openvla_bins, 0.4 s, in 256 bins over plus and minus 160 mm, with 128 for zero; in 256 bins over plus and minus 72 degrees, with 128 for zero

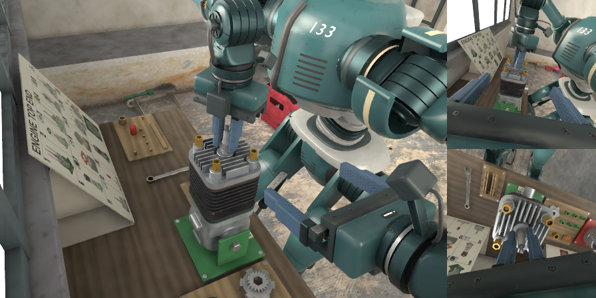R 4 -12 595, -7 78 62, 85 37 -37, 20. L 112 45 422, -46 -36 81, 89 -24 39, 110. Base. Camera 1366, 6 -77 -63

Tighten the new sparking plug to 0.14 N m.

128 128 128 122 194 181 34 128 128 128 128 128 128 254 128 128 128
